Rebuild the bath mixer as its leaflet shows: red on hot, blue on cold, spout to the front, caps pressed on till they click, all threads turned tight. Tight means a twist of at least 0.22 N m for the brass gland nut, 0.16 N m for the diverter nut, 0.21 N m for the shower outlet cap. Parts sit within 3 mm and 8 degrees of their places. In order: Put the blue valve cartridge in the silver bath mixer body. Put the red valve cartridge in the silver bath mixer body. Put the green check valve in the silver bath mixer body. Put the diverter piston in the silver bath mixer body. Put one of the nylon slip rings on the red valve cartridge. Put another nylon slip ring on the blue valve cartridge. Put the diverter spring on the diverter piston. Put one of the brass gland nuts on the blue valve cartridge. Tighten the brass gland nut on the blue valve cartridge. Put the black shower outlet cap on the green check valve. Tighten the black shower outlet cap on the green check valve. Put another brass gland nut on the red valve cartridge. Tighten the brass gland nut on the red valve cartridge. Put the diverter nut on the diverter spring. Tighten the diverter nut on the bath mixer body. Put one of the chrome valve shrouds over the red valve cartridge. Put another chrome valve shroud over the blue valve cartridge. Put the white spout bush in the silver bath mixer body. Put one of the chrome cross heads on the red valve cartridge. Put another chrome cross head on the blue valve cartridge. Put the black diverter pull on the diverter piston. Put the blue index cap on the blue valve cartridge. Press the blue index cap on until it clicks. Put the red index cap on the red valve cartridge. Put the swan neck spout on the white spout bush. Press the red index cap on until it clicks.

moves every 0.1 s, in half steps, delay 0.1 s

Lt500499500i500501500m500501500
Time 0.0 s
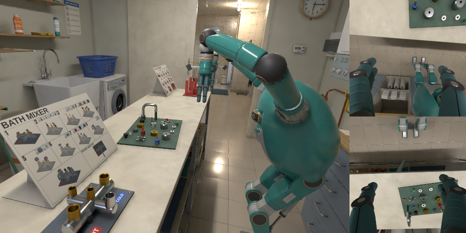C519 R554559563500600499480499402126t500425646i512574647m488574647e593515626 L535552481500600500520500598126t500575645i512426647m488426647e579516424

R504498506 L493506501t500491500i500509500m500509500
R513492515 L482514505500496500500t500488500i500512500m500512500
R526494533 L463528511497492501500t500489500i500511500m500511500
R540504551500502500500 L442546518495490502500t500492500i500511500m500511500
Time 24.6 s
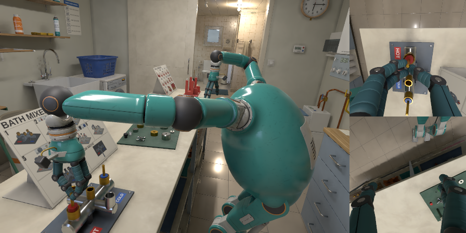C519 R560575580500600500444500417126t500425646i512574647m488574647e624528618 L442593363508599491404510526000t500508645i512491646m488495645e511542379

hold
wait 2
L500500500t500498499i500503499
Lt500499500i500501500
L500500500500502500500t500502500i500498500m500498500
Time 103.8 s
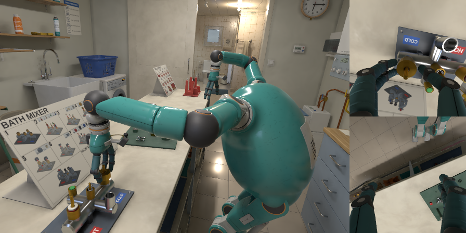C519 R560575580500600500444500417126t500425646i512574647m488574647e624527618 L450600397499600504502504400043t500531645i512470647m488470646e521549372

L502498501498390499500e504506497
L501498503500404500500
L501500503500442500500
L502502501500480500500
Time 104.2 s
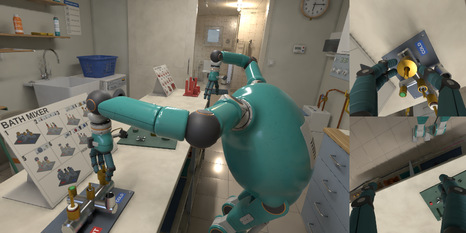C519 R560575580500600500444500417126t500425646i512574647m488574647e624527618 L450600397497600502573504432043t500531645i512470647m488470646e522549371

L500500500
hold
L500500500500500500500t500496500i500504500m500503500
L500500500t500495500i500505500m500504500
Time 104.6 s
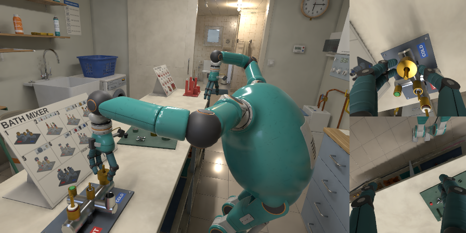C519 R560575580500600500444500417126t500425646i512574647m488574647e624527618 L450601398497600502579504439043t500531645i512471647m488470646e523549371

L500500500500502500500i500505500m500504500
Lt500495500i500505500m500504500
L500500500500502500500t500499500i500501500m500499500
Lt500492498i500507498m500506499
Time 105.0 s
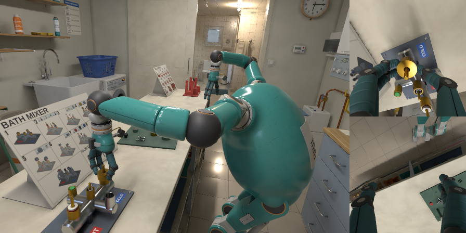C519 R560575580500600500444500417126t500425646i512574647m488574647e624527618 L450601398497600502578504438035t500526646i512475647m488474646e523549371

L500500500500508500500t500483494i500513496m500512497
L498500499500532500500t500478491i500518494m500517495
L498500499500562500500
L498500499500590500500t500478492i500519494m500517495e495506502
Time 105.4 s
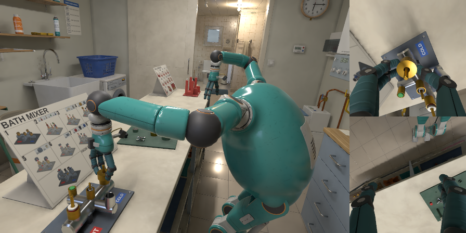C519 R560575580500600500444500417126t500425646i512574647m488574647e624527618 L450601397498600503567503426032t500524645i512476646m488475646e522548371

L498500499500608500500
L496500498502614501500
L496500498500616500500e494498504
L498500499500618500500
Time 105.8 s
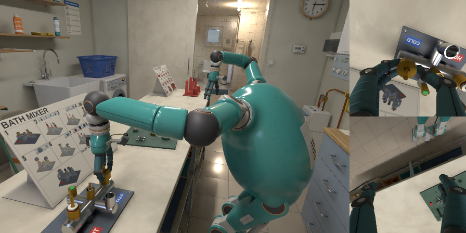C519 R560575580500600500444500417126t500425646i512574647m488574647e624527618 L450601397500600504495504400031t500524645i512476646m488475646e521548372

L497500501500618500500e491500505
L497500501502616501500
L497500501502616501500e494500504
L497500501500616500500
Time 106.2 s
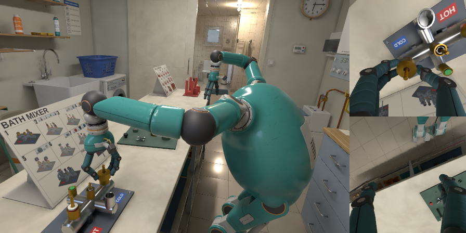C519 R560575580500600500444500417126t500425646i512574647m488574647e624527618 L449601397503600503421504439031t500524645i512476646m488475646e520548373

L499500502500616500500e494500504
L499500502502618501500
L499500502502616501500e497502501
L499500502499616502500
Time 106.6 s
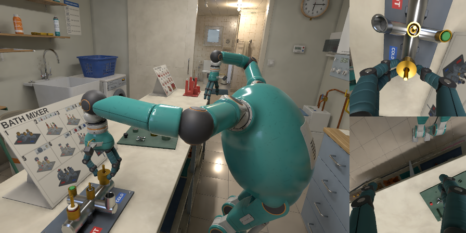C519 R560575580500600500444500417126t500425646i512574647m488574647e624528618 L449601398504600500402503521031t500524645i512476646m488475646e518548374

L501500503500616500500e501506498
L502500501502616501500
L502500501502618501500
L502500501500618500500e506506496
